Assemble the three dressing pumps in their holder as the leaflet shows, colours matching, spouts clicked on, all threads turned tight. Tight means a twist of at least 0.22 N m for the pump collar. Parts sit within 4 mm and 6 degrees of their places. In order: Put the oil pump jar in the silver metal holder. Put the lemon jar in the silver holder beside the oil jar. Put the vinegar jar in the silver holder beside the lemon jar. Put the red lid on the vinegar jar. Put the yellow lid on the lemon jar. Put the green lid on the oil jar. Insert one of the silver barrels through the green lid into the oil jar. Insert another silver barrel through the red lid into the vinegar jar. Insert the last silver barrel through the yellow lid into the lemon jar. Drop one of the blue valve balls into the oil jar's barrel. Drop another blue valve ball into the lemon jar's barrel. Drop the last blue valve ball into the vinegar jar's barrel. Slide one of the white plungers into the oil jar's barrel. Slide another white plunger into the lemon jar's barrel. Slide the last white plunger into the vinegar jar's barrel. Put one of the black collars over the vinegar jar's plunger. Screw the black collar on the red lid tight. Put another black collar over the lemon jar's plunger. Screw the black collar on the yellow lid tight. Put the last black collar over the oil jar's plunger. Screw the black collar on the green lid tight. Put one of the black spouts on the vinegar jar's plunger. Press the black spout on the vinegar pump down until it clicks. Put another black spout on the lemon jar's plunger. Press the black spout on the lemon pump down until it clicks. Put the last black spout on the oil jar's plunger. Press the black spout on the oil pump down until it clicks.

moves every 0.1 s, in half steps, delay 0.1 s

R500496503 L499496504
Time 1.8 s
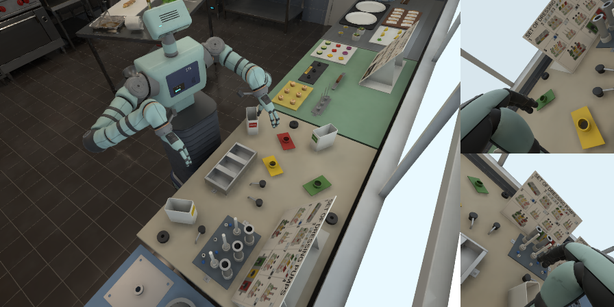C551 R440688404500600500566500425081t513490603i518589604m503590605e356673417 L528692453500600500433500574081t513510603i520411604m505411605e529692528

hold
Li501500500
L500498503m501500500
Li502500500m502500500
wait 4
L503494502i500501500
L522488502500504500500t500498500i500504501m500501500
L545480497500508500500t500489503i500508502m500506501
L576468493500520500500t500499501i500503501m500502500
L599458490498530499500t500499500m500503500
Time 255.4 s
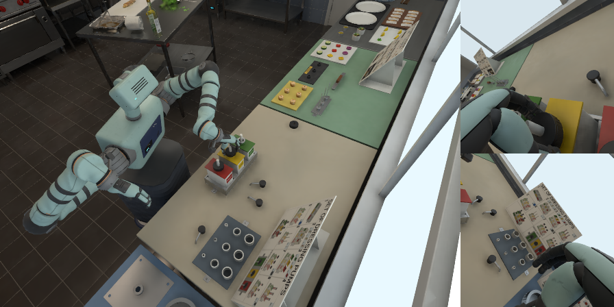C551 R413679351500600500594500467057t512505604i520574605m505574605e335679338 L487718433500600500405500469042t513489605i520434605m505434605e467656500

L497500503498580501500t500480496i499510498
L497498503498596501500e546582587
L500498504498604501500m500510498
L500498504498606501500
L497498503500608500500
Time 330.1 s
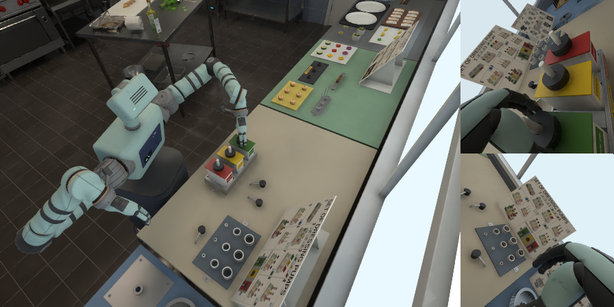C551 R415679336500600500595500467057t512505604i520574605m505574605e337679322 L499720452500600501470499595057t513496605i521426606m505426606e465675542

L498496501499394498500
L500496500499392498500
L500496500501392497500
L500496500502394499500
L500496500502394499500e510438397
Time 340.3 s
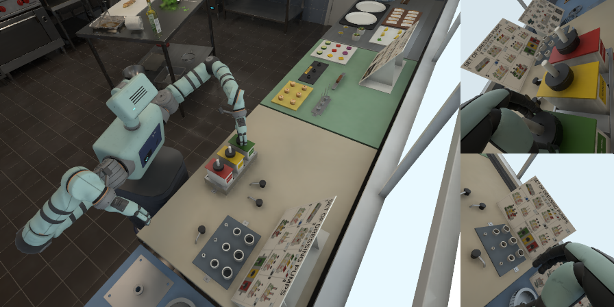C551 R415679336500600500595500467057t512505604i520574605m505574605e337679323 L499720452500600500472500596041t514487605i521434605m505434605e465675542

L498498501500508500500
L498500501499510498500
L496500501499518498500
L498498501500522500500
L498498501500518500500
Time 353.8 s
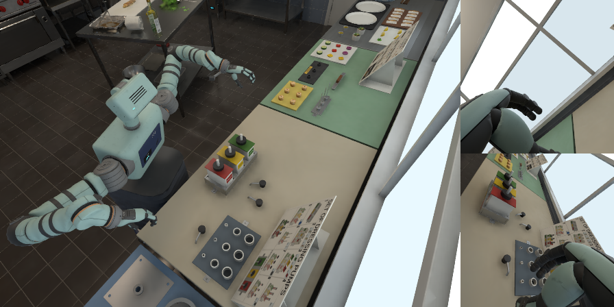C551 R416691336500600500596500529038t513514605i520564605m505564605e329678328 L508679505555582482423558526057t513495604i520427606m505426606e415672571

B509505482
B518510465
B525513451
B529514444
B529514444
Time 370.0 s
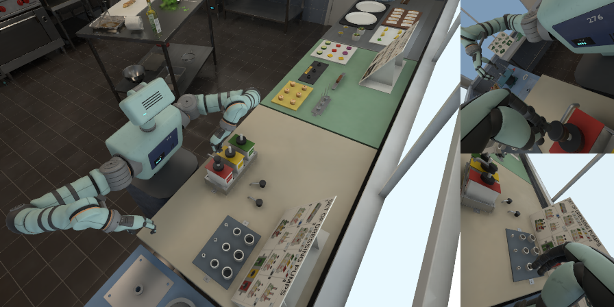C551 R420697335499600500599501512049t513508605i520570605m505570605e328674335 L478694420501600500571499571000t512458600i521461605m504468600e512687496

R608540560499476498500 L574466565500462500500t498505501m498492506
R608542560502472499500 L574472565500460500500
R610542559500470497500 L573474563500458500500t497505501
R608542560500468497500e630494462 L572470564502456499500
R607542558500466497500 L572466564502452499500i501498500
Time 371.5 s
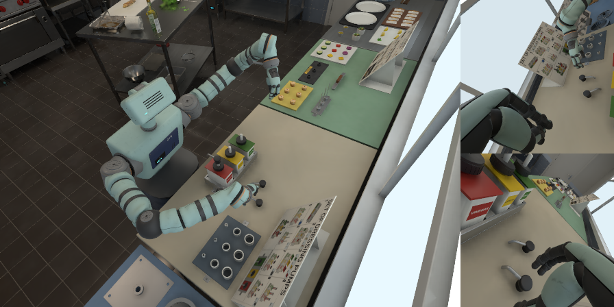C551 R508732381499600501561500580050t513508605i520570605m505570605e427687337 L536669468499600500463500593000t513459599i523459605m503465603e494673533

R543520521499494498500 L509488509500498497500
R528512514
R512506506499500496500
R501500502
hold
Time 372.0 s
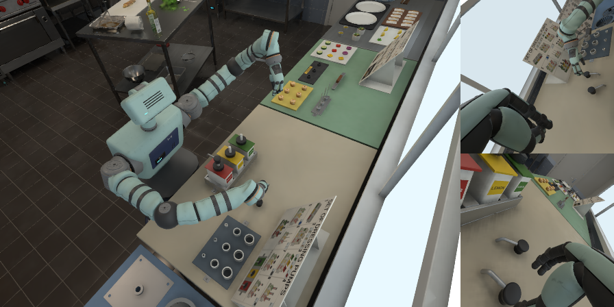C551 R516736384500600500558500581050t513508605i520570605m505570605e434691344 L537668470500600500462500592000t513459599i523458605m503464604e494672532

hold
Li500499500
Li499500500
R496496498 L496498498
L494498495i500499500
hold
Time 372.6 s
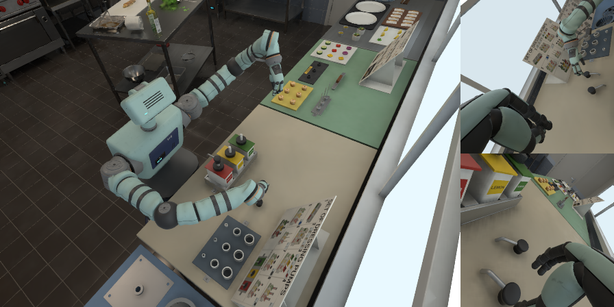C551 R516736384500600500558500581050t513508605i520570605m505570605e434691344 L537668469500600500462500592000t513459599i522459605m503464604e494673532

R496498498
hold
hold
R496510501t500505500i500496500m500496500 Lt496505501i501499500
R496524501t500506500i500495500m500495500
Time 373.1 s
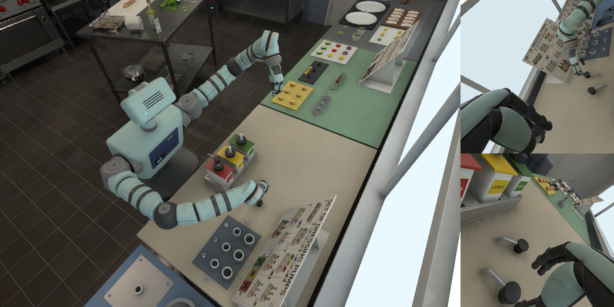C551 R516737384500600500558500581048t513509605i520569605m505570605e434692344 L537668469500600500462500592000t513460599i522460605m503464604e495673532

R497534500i500495500m500495500
R497540500t500505500i500498500m500498500 Li501498501
R494536499500498500500t500501500i500499500m500499500
R494526499
R497512500500500500500e504504505
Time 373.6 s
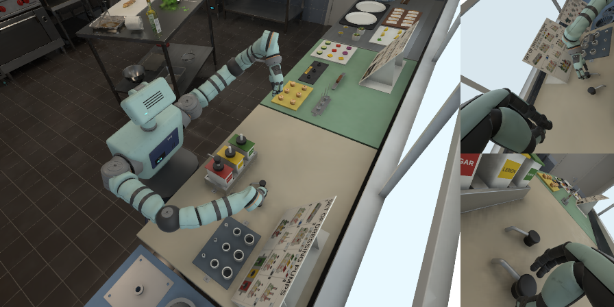C551 R516747384500600500558500582038t513514605i520565605m505565605e434698344 L537668469500600500462500592000t513460598i523459605m503464604e495673532

Lm500497501
hold
Lt495504502
Rt500503500i500497500m500497500
R496498501t500505500i500495500m500495500 Lm500497502
R496500501i500495500m500495500
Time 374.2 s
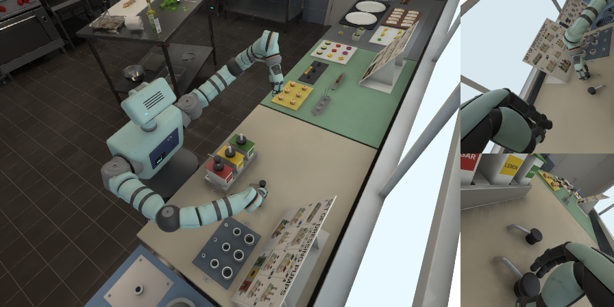C551 R516748384500600500558500582037t513515605i520564606m505564605e434697344 L537668469500600500462500592000t513460599i523458605m504464603e495673532

Rt500505500i500494500m500495500
R497498500t500505500i500494500m500495500 Lt495505501i500501500
Rt500501500i500499500m500499500
Rt500509498i499497499m500497499
Rt501517495i499493497m500494497 Li499500500
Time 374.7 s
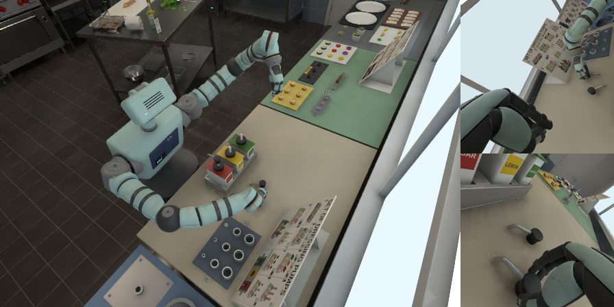C551 R516748384500600500558500582028t513518605i520559606m505559606e434697344 L537668469500600500462500592000t513460598i523459605m504464604e495673532

Rt502521493i499490497m500491496
R497494500t502519494
R496474501t502519494i499489498m499490497
R494448502
R492418506
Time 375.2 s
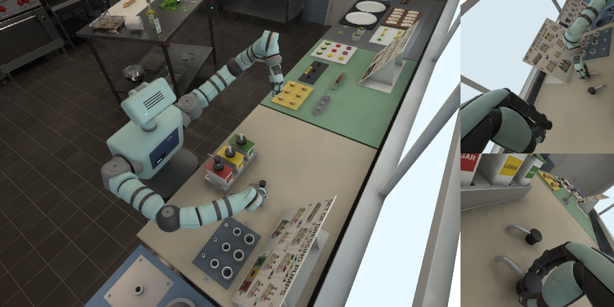C551 R516745384500600500558500581024t513521604i521558605m505558605e434695343 L537668469500600500462500592000t513460598i522459605m504464604e495673532

R488398514
R482390526e496438508 Li499501499
R476390535e495434511
R472392543500502500500e495436514 Li500501500
R467398549e492442513
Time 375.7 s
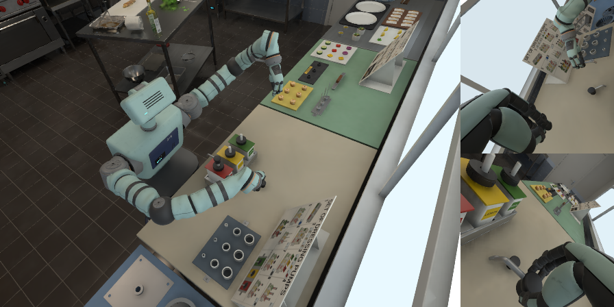C551 R512720390500600500558500582024t513521604i521557606m505558605e432681344 L537668469500600500462500592000t513460598i521459605m504464604e494672532

R461406558e494440519 Lt495515502i500499500m500495502
R457418566 Lt495512502
R449438579 Lt495512502
R443462591500502500500 Lt496509502
R443488591 Lt499504502
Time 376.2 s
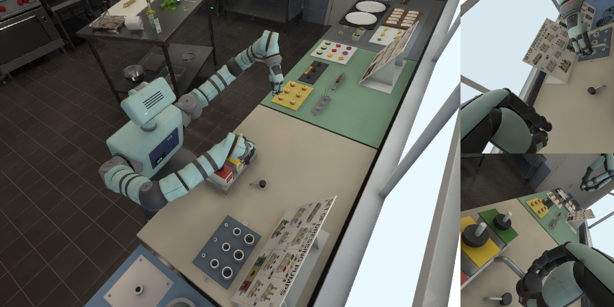C551 R502697408500600500559500581024t513521604i521557606m505558605e429664348 L537668469500600500462500592000t510470600i521461605m504460605e495673532

R444508586 Lt501502502i501497501
R452518573e501478522 Lt502500501i500499500m500502499
R463518557500502500500e504482522 Lt503490498i498504499m500506497
R473516542e507494517 Lt504482494i497508497m500509494
R480512527e505498511 Lt503482493m500508494
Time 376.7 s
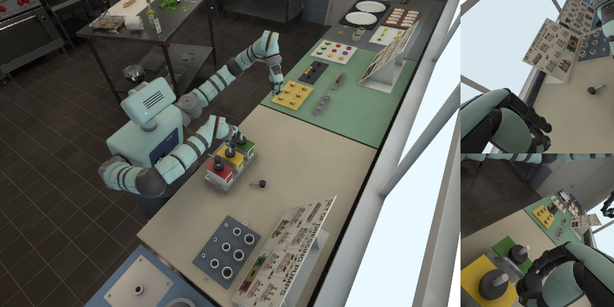C551 R488699431500600499560501580024t513521604i521557606m505558605e429656355 L537668469500600500462500592000t511470601i519463604m504462604e495672532

R487504512 Lt502488496i498504498m500505496
R495498504 Lt501497499i499499500m499501499
Lt501506502i501495502m499498502
Ri498489497 Lm500498502
R496498498
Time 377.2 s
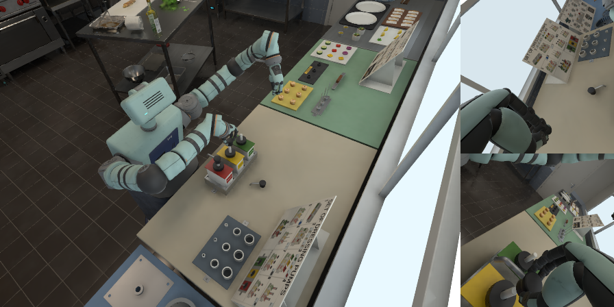C551 R486701433500600499560501580024t513521604i521557606m505558605e429655356 L537668469500600500462500592000t511469601i519463604m504461605e495673532

R494504499496500505500 Lt501498500i500499500m500501499
R493512500493500510500 Lt501488496i498505498m500506496
R496518501494502509500 Lt502481493i497508496m499509494
R497518500 Lt502486495i498505497m500506496
R496518498498500501500 Lt501496499i499501499m499501499
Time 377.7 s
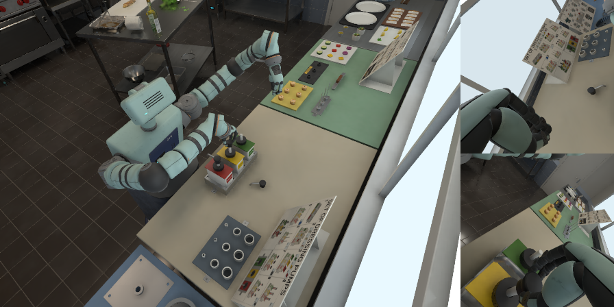C551 R486704433495600495561507579024t513521604i521557606m505558605e431656358 L537668469500600500462500592000t512467601i519463604m505463603e495673532

R496516498 Lt500505501i500498501m499497501
R494508499 Lt500506501i501498501
R496500501 Lt500505501
Lt500499500i499502499m500501500
Lt501488496i498506497m500505497
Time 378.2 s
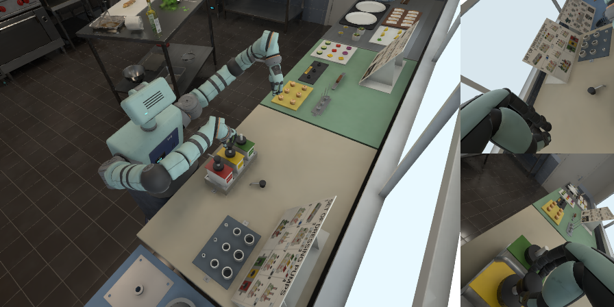C551 R486707433494600495561508579024t513521604i521557606m505558605e431657358 L537668469500600500462500592000t512471602i520461605m504460604e495673532

Rt501514497i498491498m500493498 Lt502481493i497508496m499509495
Rt500505499i499497499m500497499 Lt502486494i498505497m500506496
R497500500t500499500i500501500m500501500 Lt502495498i500499500m499501499
R497498500 Lt501504501i501496501m499497501
R496494498t500499500i500502500m500502500 Lt500506502m500497502
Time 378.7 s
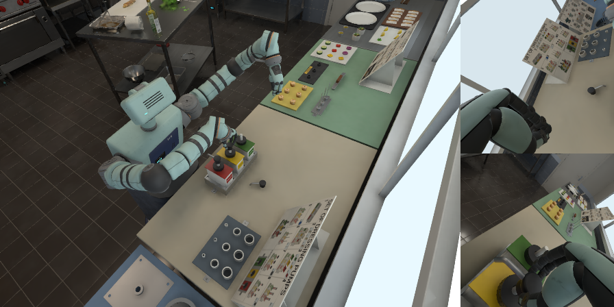C551 R486707433494600495561508579027t513519604i520558605m505559605e431657358 L537668469500600500462500592000t513466601i519462604m505462603e495673532

Rt500498500i500503500m500503500
R497492500t500495500i500507500m500506500 Lt500499500i500501500m500501500
R497486500i500505500m500504500 Lt501488496i498506498m499506496
R497480500 Lt503480492i497510496m499509494
R497480500
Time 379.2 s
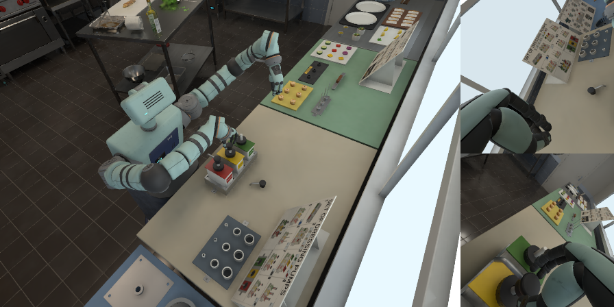C551 R486705433494600495561508579038t512515604i520565606m505565605e431656358 L537668469500600500462500592000t513467602i520461604m504462603e495673532

R497482500 Lt501493497i497504498m500503498
R497488500m501500500 Lt499503501i498499500m500499501
Lt499507502i499497501m500496502
hold
hold
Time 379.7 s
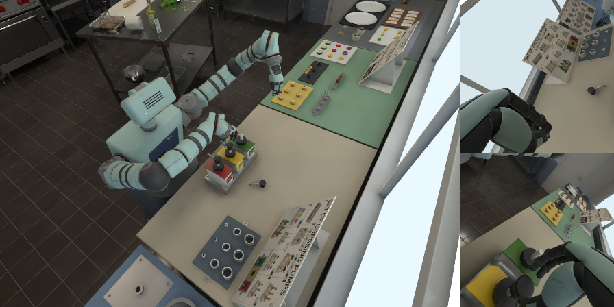C551 R486703433494600495561508579038t512514604i520565606m506565605e431655358 L537668469500600500462500592000t513468602i520459605m505461604e495673532

Rt500503500i500496500m500497500 Lt500498499i499503499m500502499
Rt500505500i500494500m500495500 Lt501488496i498507497m499506497
Rt500505500i500494500m500495500 Lt502481492i497510495m499509495
Rt500504500i500494500m500495500 Lt502486495i498507497m500506497
Rt500504500i500494500m500495500 Lt501497499i498501499m500501499
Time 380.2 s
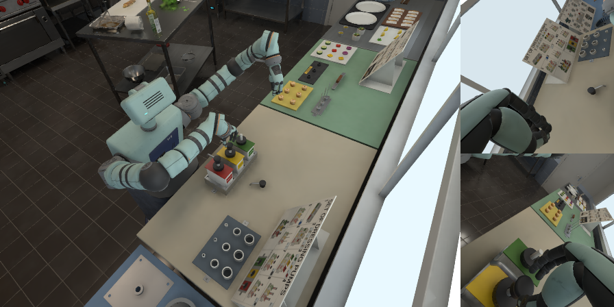C551 R486703433494600495561508579029t513518604i520559606m506560605e431655358 L537668469500600500462500592000t513464601i521463604m505463603e495673532

Rt500504500i500494500m500495500 Lt500506502i499498501m500497502
Rt500504500i500494500m500495500 Lt499506502i499498501
Rt500504500i500494500m500495500 Lm500498501
Rt500504500i500493500m500495500
Rt500504500i500493500m500495500 Lt501493497i498504498m500504498
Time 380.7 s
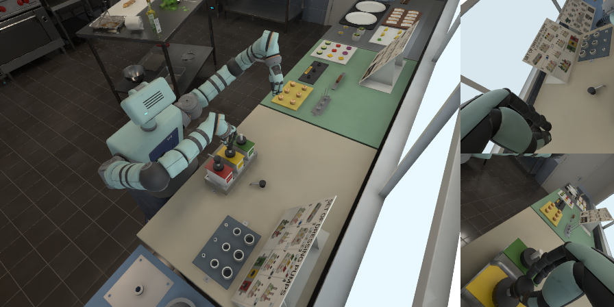C551 R486703433494600495561508579015t513524605i520550606m506552605e431655358 L537668469500600500462500592000t513470603i520459605m505460605e495673532

Rt500505500i500493499m500495500 Lt502483493i497508496m499508495
Rt500505500m500495500 Lt502481492i497509495m499509494
Rt500505500m500495500 Lt501490497i499505498m499504498
Rt500505500m500495500 Lt499500500i500501500m499499501
R496498498502500499500t500505500 Lt499505501i500498501m500497502
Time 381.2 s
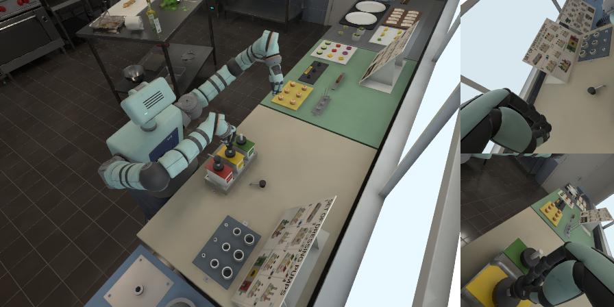C551 R486703433494600495561508579000t513530605i521542605m506544605e431655358 L537668469500600500462500592000t513465602i520461604m505462603e495673532

R494500499507500492500t500505500
R494504499511500487500t500503499i499499500m499498499
R495506496t501511496i498495498m499495497 Lt500498499i499502499m500501499
R496508498503500498500t502519492i497491497m499491495 Lt501488496i498507497m499505496
R497514500i497491496 Lt503481492i497510495m499509494
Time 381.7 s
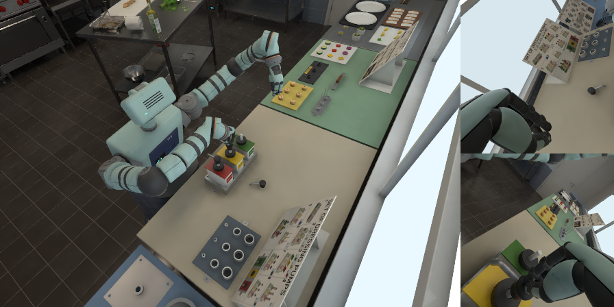C551 R485704433500600500561500579000t513535604i520542605m505541605e429657355 L537668469500600500462500592000t513469603i520460605m505460605e495673532

R500518500t503522489i496489495m498490494 Lt502486495i497507497m499507496
R500520500t502519491i497490496m498493496 Lt501496499i498502499m500502499
R500524497t503522489i499488495m498492495 Lt499506502i499498501m500497502
L502498499t498506501
Lt499505501
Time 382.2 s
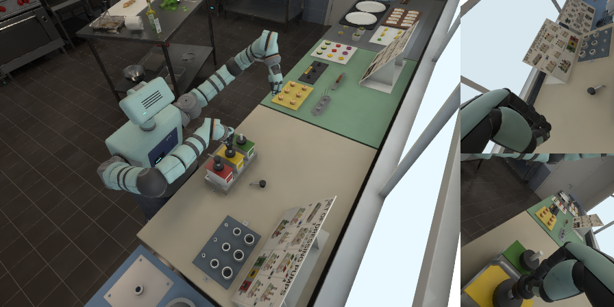C551 R485705433500600501561499579000t512537603i516542605m505538603e430658354 L536668469500600500462500592000t513467602i520459605m505461604e495673532

R503516498
R503510498 Lt501493498i499504498m499504498
R503506498e501496504 Lt502483494i498508496m499508495
R502502499 Lt503481492i497509495m499509494
Lt501491496i498504498m500504497
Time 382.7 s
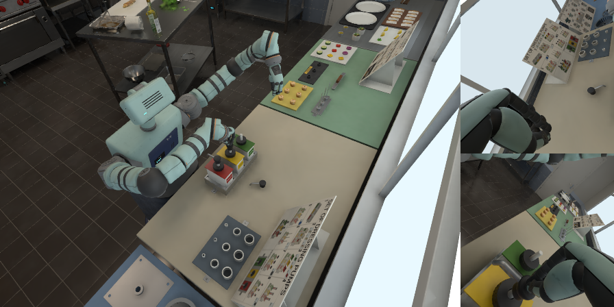C551 R485704433500600501561500579000t512537604i514542605m504537603e429657355 L537668469500600500462500592000t513466602i520462604m505463603e495673532

Lt500501500i499500500m499499500
Lt499506501i499498501m499497501
hold
R499500498t504521490i502488495 Lt500503501
R499482498t503510495i503494497m501502499 Lt500498500i499502499m500501500
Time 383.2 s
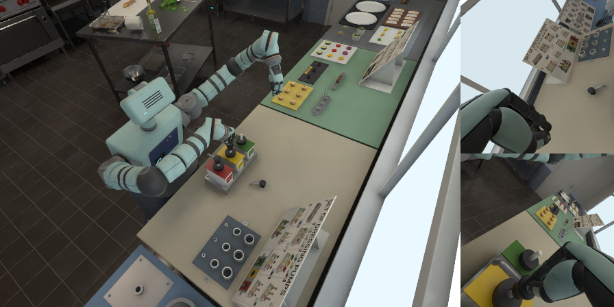C551 R485704433500600501561500579000t512537604i515542605m504537603e429657355 L537668469500600500462500592000t513470602i520460605m505460604e495672532

R504470495500498500500t501488501i505509501m501520503 Lt502488496i498506497m500506497
R525496479500492500500t501473501i503526501m501529503 Lt503480492i497510495m499510494
R549536462500486500500t500472501i502525500m500524502 Lt502485494i498507497m499507496
R566562452499482498500i501519499m500516500 Lt501495498i500503499m499501499
R571570448499480498500 Lt500504501i502500500m499497502
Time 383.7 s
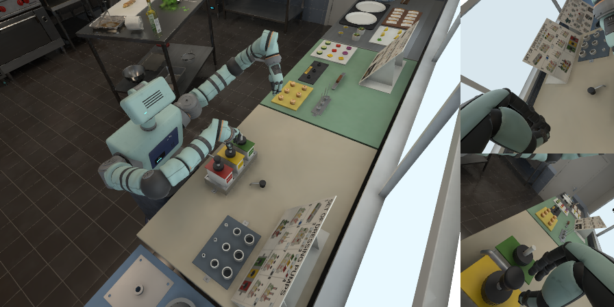C551 R494707428500600500554500584040t513513605i519565606m505565606e434667353 L537668469500600500462500592000t513466602i519460605m506463603e495672532

R573570447500478500500t500497500 Lt499505501i501499500m499496502
R572564450502476499500 Lm500498501
R565560453500480497500 Lt500499500i499501500m500501500
R555554460498484497500 Lt501488496i498506498m500506497
R542548469498488497500 Lt502481492i497510496m499509495
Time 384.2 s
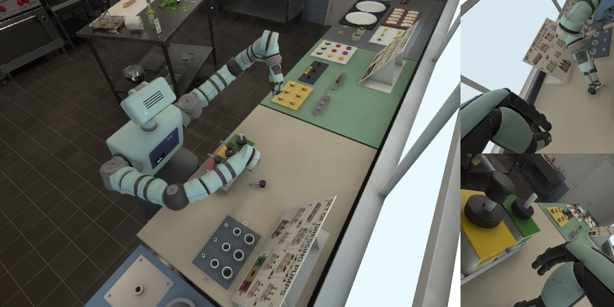C551 R514726414499600501536500593050t513508604i520571605m505570606e443688360 L537668469500600500462500592000t513469603i520460605m505461604e494672532

R532542476499494498500 Lt502486494i497507496m499506496
R520530483499498498500 Lt501496499i498502499m499501499
R512520489499498498500 Lt499505501i499497501m499497501
R504508495 Lt500505501
R499500498 Lt500504501
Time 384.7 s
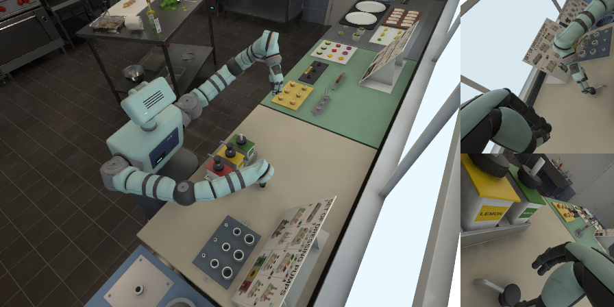C551 R521735409499600501531500595050t513508604i520571605m505571606e446694367 L537668469500600500462500592000t513467602i520462604m505462604e494672532

hold
Lt501497500i501500500m500501500
R496498501t500504500i500498500m500497500 Lt502488496i499504498m499505497
R494508499t500506500i500495500m500495500 Lt503480492i497508496m499509495
R494522499m500495500 Lt502485494i498505497m500507496
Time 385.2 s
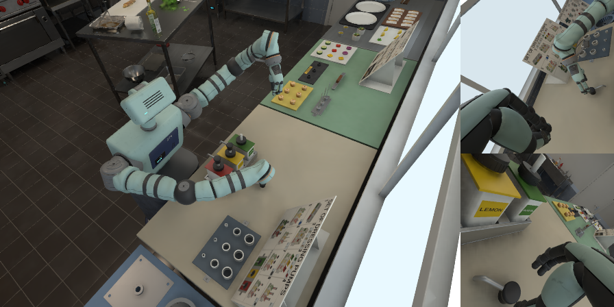C551 R522737409500600500531500595045t513511605i520569605m505568606e446695367 L537668469500600500462500592000t512466602i519463604m504462603e495672532

R494534499t499500500i500499500m500499500 Lt501495498i500501499m500502499
R493542500t500505500i500498500m500497499 Lt500504501i501497501m500497502
R496536501t500501500i500498500m500499500 Lt500506501i501498501
R497524500t501506499i500496499m500496499
R494512499t500499500i500499500m501500500 Lt500499499i499502499m500501499
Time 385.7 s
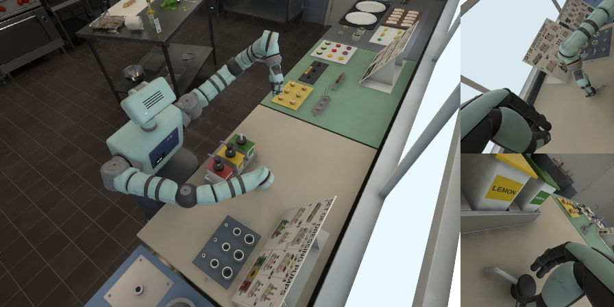C551 R522747409500600500531500595036t513516604i520565605m505564605e446701367 L537668469500600500462500592000t513470603i521459605m504460605e495672532

Rm500501500 Lt501488496i498506497m500505496
Lt502481492i497509495m499509494
Lt502486494i498506497m500506496
Rt500503500i500497500m500497500 Lt501496499i498502500m499502500
Rt500505500i500495500m500495500 Lt500506502i499497502m500498502
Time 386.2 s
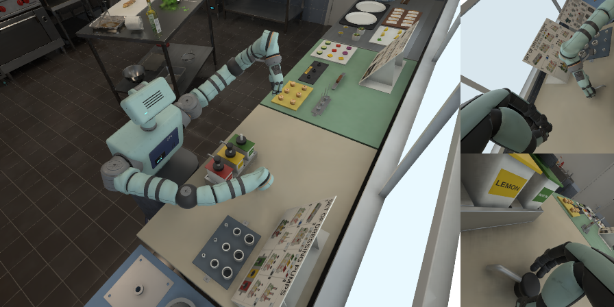C551 R521748409500600500531500595038t513514605i520565605m505565605e446701367 L537668469500600500462500592000t513464601i521462604m505462603e494672532

R496498501t500505500i500495500m500495500 Lt500506502m500497502
R496500501t500505500i500495500m500495500
Rt500504500i500494500m500495500 Lm500499500
Rt500501500i500499500m500499500 Lt501493498i499504499m500504498
Rt501508498i499496499m500497499 Lt502484494i498508496m500508495
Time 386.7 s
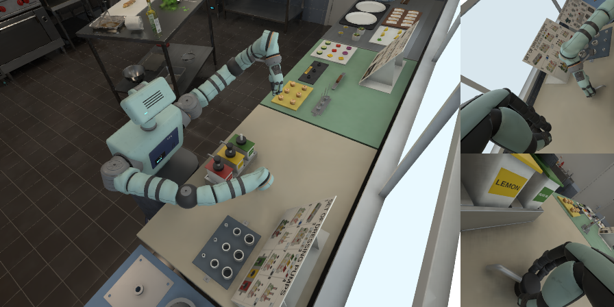C551 R521748409500600500531500595028t513518605i520558606m505558606e446701367 L537668469500600500462500592000t513469603i520461605m504461604e495672532

Rt501517496i499493498m500494498 Lt502481492i497509495m499509494
Rt502521493i499490497m500491496 Lt501491496i498504498m500504497
R496494501t502520494 Lt500501500i498499500m500499500
R496476501500502500500t502520494i498489497m500490497 Lt499507502i499498501m500496502
R496452501i498489497
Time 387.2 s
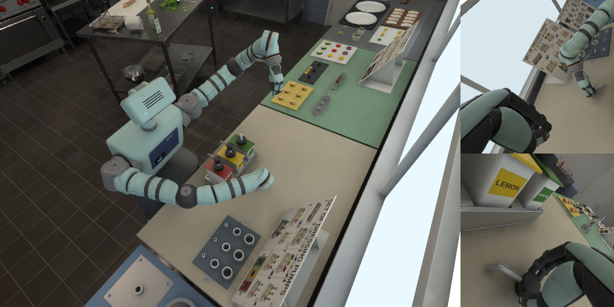C551 R521746409500600500532500595025t513521604i520558605m506558605e446700367 L537668469500600500462500592000t513467602i520459605m504462603e495672532

R492424506499504498500
R488402514499508498500 Lt500498499i499502499m500501499
R480396527500512500500 Lt501488496i498506497m500506497
R474400539501514502500e492438496 Lt503480492i497510495m499509495
R467408554500518500500e492436499 Lt502485495i498507497m499507497
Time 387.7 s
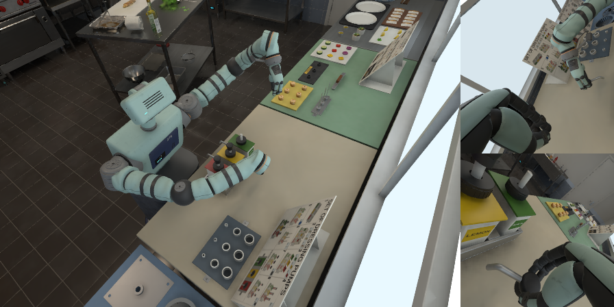C551 R518722415500600499540501592025t513520604i520558605m506558605e445686364 L537668469500600500462500592000t513466602i519461604m505462603e495672532

R462420567500524500500e491438504 Lt501495498i500503499m499502499
R455438580502532499500e490434510 Lt500504500i501499500m499497501
R451454588502538499500e486430518 Lt499505501
R451466588500538500500e487428537 Lm500498501
R454472583500536500500e485430548
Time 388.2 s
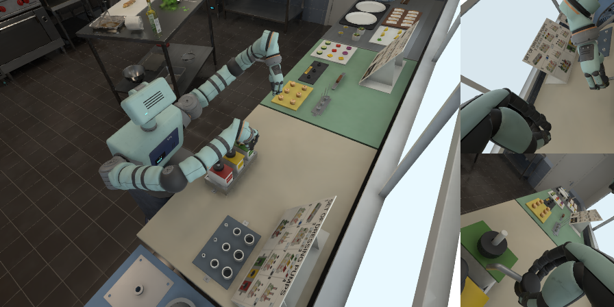C551 R508707435501600499564501577025t513520604i520558605m506558605e441670365 L537668469500600500462500592000t513469603i520460605m505460604e495673532

R461472568500528500500 Lt501493498i499504499m500503499
R467474554500520500500 Lt502483494i498508497m499508496
R477476539502512499500 Lt502481492i497510496m499509495
R483484525 Lt501491496i498505498m499504497
R488490511 Lt500500499i498500500m499499500
